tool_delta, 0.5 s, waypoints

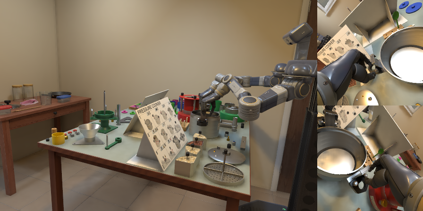R 350 331 1544, 0 100 0, -98 0 -19, 11, tips 15 28 125, 15 65 126, 6 43 74, -10 40 66, -21 40 59. L 310 318 1286, 0 100 -1, 98 0 -19, 10, tips 15 -29 124, 16 -65 125, 7 -43 74, -10 -40 66, -22 -39 59. Base. Camera 493, 1 21 98, 100 -4 0

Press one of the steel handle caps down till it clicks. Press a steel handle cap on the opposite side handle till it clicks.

R500499499501500499495t500506500i500494500m500501499r500500500l500500500 L501500513501501497498t500497500i500502500m500500500l500500500 B500500500
